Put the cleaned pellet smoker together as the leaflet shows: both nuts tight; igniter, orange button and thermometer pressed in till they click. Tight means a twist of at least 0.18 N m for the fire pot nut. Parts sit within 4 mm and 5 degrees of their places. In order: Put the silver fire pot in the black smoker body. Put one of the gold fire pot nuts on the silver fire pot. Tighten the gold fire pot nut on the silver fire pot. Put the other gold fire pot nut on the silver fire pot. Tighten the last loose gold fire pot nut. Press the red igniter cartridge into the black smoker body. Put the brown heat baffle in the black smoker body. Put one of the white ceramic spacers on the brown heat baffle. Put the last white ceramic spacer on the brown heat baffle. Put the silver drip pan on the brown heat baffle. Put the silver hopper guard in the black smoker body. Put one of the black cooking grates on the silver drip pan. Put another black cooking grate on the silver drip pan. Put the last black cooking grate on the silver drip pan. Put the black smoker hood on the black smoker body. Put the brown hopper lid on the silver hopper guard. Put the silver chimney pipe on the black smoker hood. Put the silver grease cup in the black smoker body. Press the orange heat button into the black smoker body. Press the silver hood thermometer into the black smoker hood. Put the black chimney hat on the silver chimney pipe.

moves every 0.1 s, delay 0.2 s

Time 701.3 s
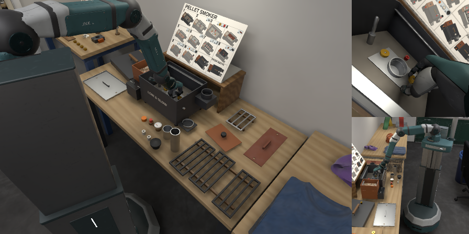C545 R504706495501600500568500573021t516524624i516574626m507543574e461574444

R509500487i499492499
R517501506i500489499
R525501524i501489499
R515500521i500497500
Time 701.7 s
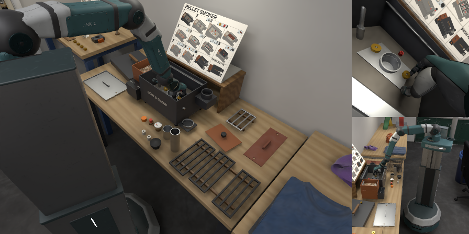C545 R510706493500600500571500570020t515523624i515572625m507543574e464575442

R499499509500499500500i500501500
R491498508500498499500t504505500i500503500
R490499511500497499500t507506500
R492499514t508509500
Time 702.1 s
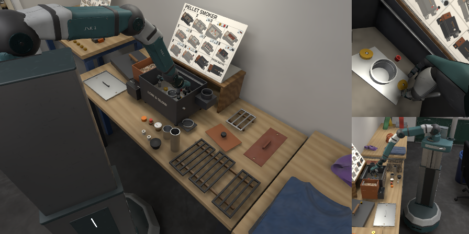C545 R511707498499600499570501572026t509516624i515570625m507543574e462579443

R493499511501498500500t509512499
R485499492t505513499
R476500475t501507499
R485500478500501500500t498499500
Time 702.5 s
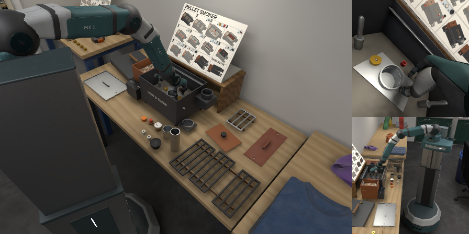C545 R506707501500600500567500574018t518525624i515571625m507543574e460577445

R501500490500502500500t497496500
R510501493
R513501489499503501500
R510500485500504501500i498496500
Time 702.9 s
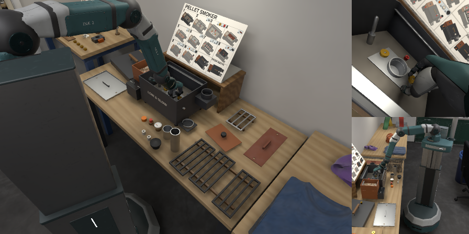C545 R503706495500600500568499573019t516524624i516573625m507543574e461574445

R508500487i498492499
R517501506i499489499
R526501524i501489499
R515500521i501497500
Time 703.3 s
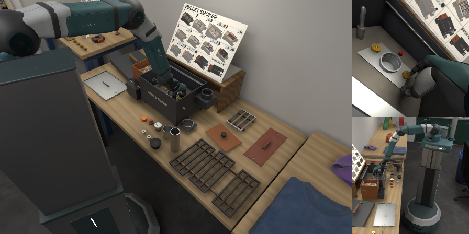C545 R510707493500600500571500570020t516523624i514572625m507543574e464575442

R499499510500498500500t500501500i501501500
R491498508t504505500i500503500
R489499511501498500500t507506500
R492499514501498500500t509509500
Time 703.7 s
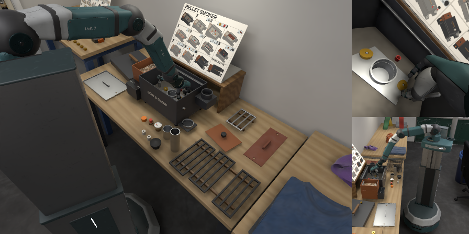C545 R512707498499600499570501572026t509516624i515570625m507543574e462579443

R494499511500498499500t508512500
R485499492t504513499
R475500474500500500500
R484500478t498499500
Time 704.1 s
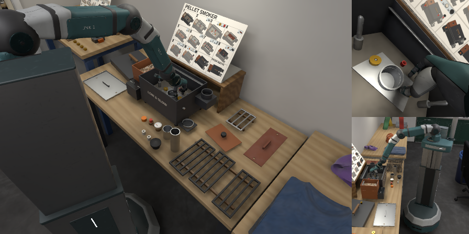C545 R508707502500600500568500574019t518523625i515571625m507543574e460579444

R501500490500501500500t497496500
R511501493500502500500
R513501489500503501500t498497500
R510500485500503501500i499496500
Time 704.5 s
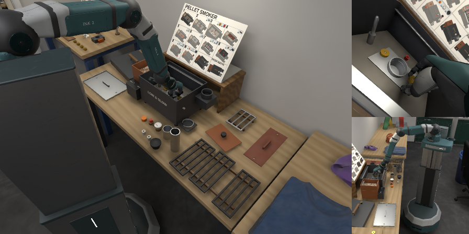C545 R504707495501600500568499573021t516524624i516575626m507543574e462574444

R508500488500503501500i499492499
R517501506i500489499
R525501524499500500500i501489499
R515500521i501497500
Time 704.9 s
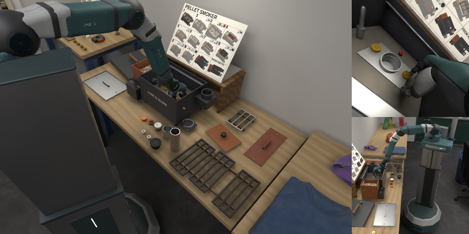C545 R508707492500600500571500570022t515522624i514575626m507543574e463574442

R499499510500499500500i500501500
R491498508501498499500t504506500i500503500
R490499511501497499500t507507500
R493499513t509509499
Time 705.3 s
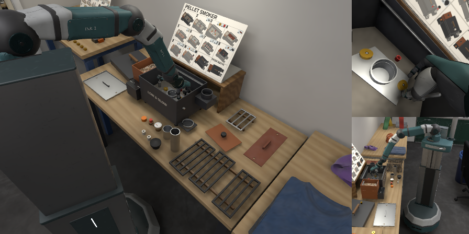C545 R512707498499600499570501571025t509517624i515569625m507543574e463579442

R496499513500498500500t509512499
R499499509500499500500t505514498
Rt501510499
Rt499502500
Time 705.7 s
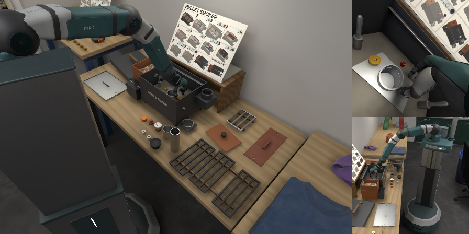C545 R509707503500600499568501574018t518524624i515571625m507543574e460580444

Rt498499500
R497500498t498497500
R485500484t498497500
R475500472t498497501
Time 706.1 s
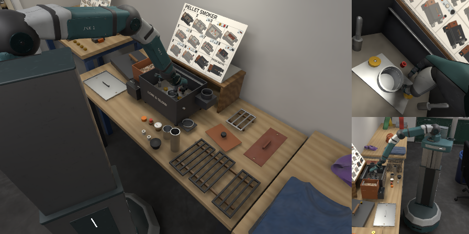C545 R509707503500600500568500574016t517526624i515571625m507543574e460580445

R486500478t499497501
R502500490500502500500
R510501493
R513501489499503500500i499498500
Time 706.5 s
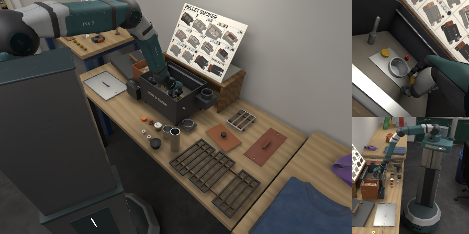C545 R503707495500600500568500573021t515522625i516573625m507543574e461574445

R510500485500503501500
R508500487500503501500i499492500
R517501506i500489499
R526501524i500489499
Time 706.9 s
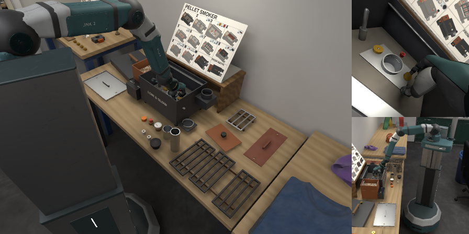C545 R507707491500600500571500570024t515522625i514578626m507543574e463574442

R515500521500499500500i500497499
R499499509500498500500i500502500
R492499508501498499500t503507499
R490499511501498499500t505509499
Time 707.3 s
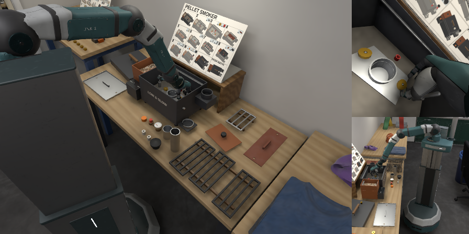C545 R513707498499600499570501571026t511516625i515569625m507543574e463579442

R492499513500498500500t506511499
R494499511500498500500t507513499
R485499493t506515498
R475500475t502510498
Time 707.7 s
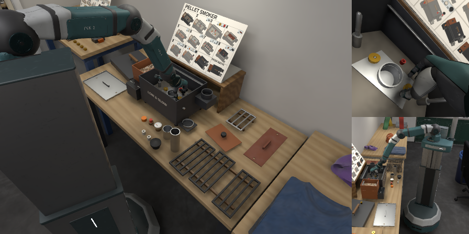C545 R509707502500600500568501573025t515517625i515571625m507543574e461579444

R485499479t499500500
R501500490500501500500t497495501
R510501493500503500500
R513500489500503501500t498496501
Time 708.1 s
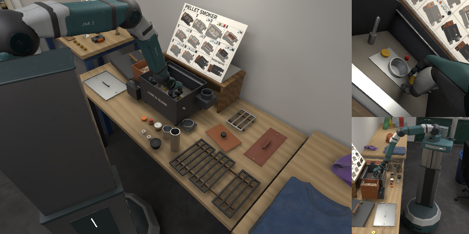C545 R503707495500600500568500573017t517526624i516572626m507543574e461574445

R512500485500503501500
R513501485500503500500
R521501502i498491499
R527500522i500490499
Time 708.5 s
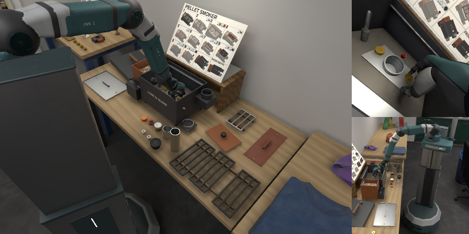C545 R507707492500600500571500571024t515522625i515578626m507543574e463574443

R514500521i500497500
R498500510500499500500i501500500
R491499508500498500500i500502500
R488500511500497500500t508506500
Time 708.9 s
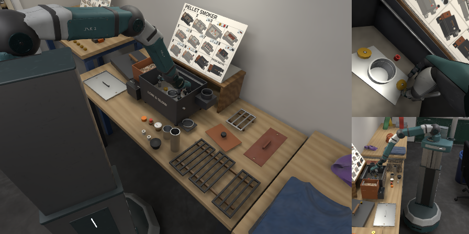C545 R513707498500600500570500571024t509518625i515570625m507543574e463579442

R490500513t512506500
R494498514501499500500t517510500
R500493509t511513498
R501491501t503507499
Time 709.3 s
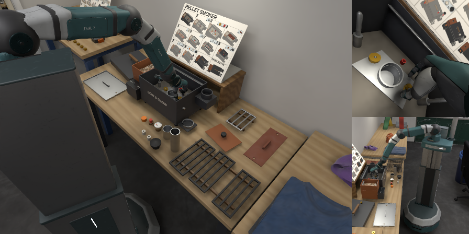C545 R509707502500600500568500573027t515516625i515571625m507543574e461580444

R500487495t501504499
R498486490t499501500
R497489487500501500500t496497501
R498493485500502500500
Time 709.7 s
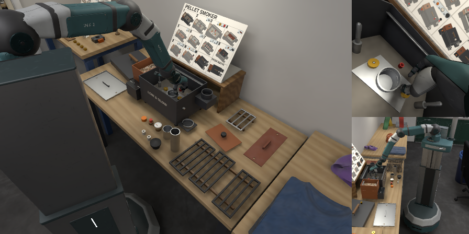C545 R509703502500600500568500573016t519526624i515571625m507543574e461576445

R499496490t497497501
hold
Rt499499500
hold
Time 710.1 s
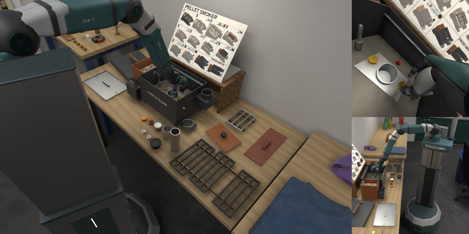C545 R508700497500600500569500572020t516523625i515571625m507543574e462569444

hold
Rt500496500i500505501m499500504
Rt500486502i500516502m499502520
Rt500474501i504526501m498522542
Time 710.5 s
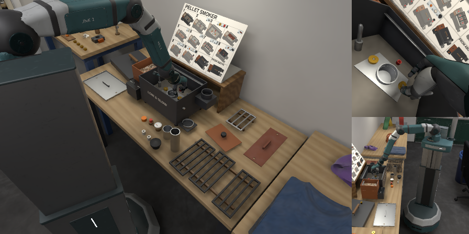C545 R508700497500600500569500572021t515522625i515572626m506543575e462569444

Rt500471498i504524499m498555546
Rt500478497i502519497m498554531
Ri503510497m500539510
Rm500520500
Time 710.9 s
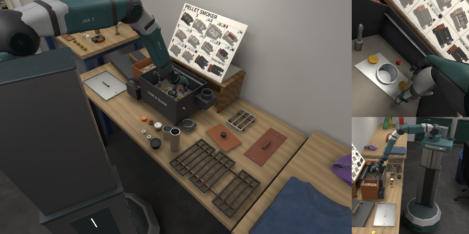C545 R508700497500600500569500572077t515495625i518599626m504576623e462569444

Rt500499500i503503499
hold
hold
R500501500499498499500t500505501i500497500m500495500
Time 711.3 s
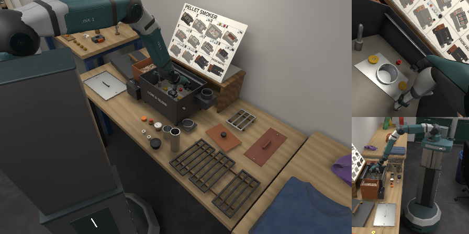C545 R508700497500600500569500572096t515488623i521603625m504606626e462569444

R499502500498497498500t500504501i500496500
R499502499498496498500t500506501
R499502499498496498500t500506501i500502499m500496500
R499502500499497498500t500506500i500504498m500496500
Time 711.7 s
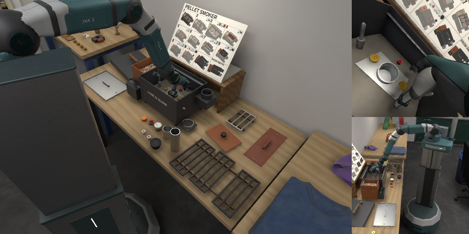C545 R508700497502600498566500575091t515493624i521596627m504602626e462570444

R499502500499497498500t500505500i500506498m500496500
R499502500498496498500i500509498m500495500
R500502500498496498500t500504500m500495500
R500502499498496498500t500505500m500495500
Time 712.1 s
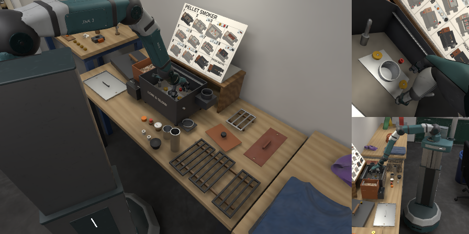C545 R508701497505600496562500579083t515499624i521597627m504597625e462571444

R499502499499496498500m500495500
R499502500499496498500t500504500m500495500
R499502500498496498500t500504500m500495500
R499502500498496498500t500504500m500495500
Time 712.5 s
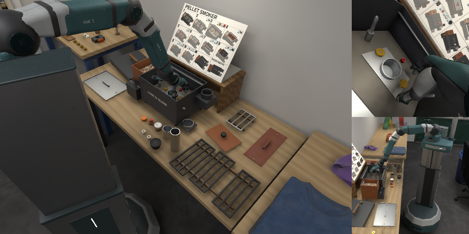C545 R508702497509599494558500582078t515504624i521602625m504591625e462571445

R499502500499497498500t500504500m500495500
R500505500499498498500t500504500m500495500
R500508499499498499500t500504500m500495500
R499509499m500495500
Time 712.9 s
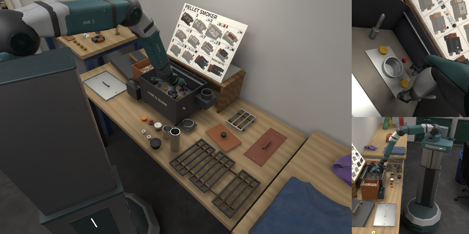C545 R508704497512599492553500585070t515508624i521602625m504585625e461573445

R500508500t500503500m500495500
R500505500t500503500m500495500
Rt500503500m500495500
R500500500t500503500m500495500
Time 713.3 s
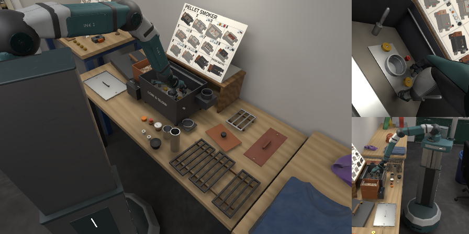C545 R507707496512599491552501585064t515512624i521602625m504579626e461576444

Rt500503500m500495500
Rt500498500m500495500
Rm500495500
Rm500494500
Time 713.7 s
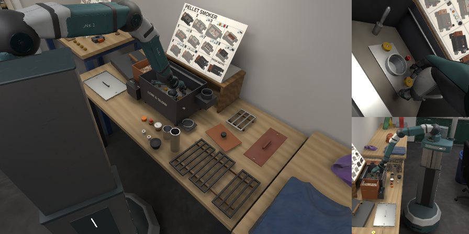C545 R507707496513599492552501585058t515515624i521602625m504573626e461576444

Rm500494500
Rm500494500
Rm500494500
Rm500494500
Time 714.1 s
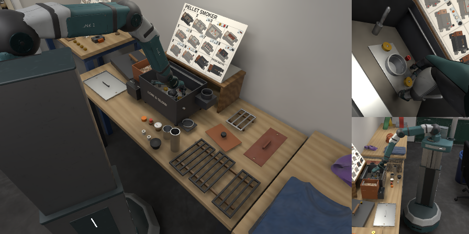C545 R507707497513599492552501585057t515512624i521602625m504566626e461576444

Rt500507500i500497501m500498499
Rt501518498i500490503m500495497
Rt502528494i500482503m500492495
Rt502526493i500482502m501491495
Rt502521493i500485501m501486496
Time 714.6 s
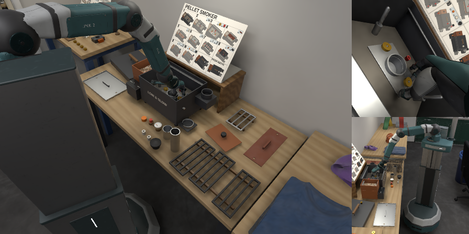C545 R508707497513599492552501585043t516522624i521596627m504563625e461577444

R499499500i500487499m501485496
R499496501500500500500t501519494m501484495
R498493500t501521493i500488498m501484494
R498493500
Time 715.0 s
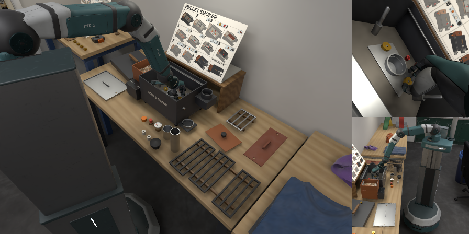C545 R508707497513599492552500585029t517530622i521587628m504561626e461576444

Rt501524493i500489497m500478493
R497500501500500500500t501512497i500497498m500481495
Rt501506499i500503499m501484496
Rt501502500i500509501m504489496
